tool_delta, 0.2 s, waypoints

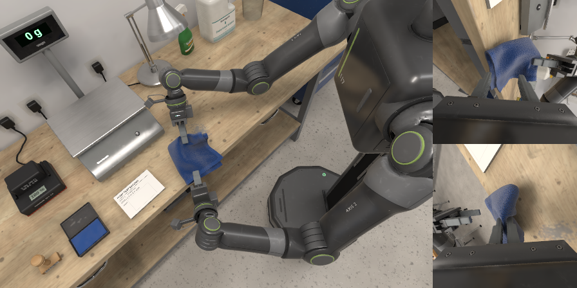R -165 744 473, 9 85 -52, -15 53 83, 7. L -119 780 331, -23 42 88, -10 -91 41, 52. Camera 1743, -7 85 51, 100 8 0

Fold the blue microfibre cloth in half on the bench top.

R506466485499504508497 L521506493509489507492
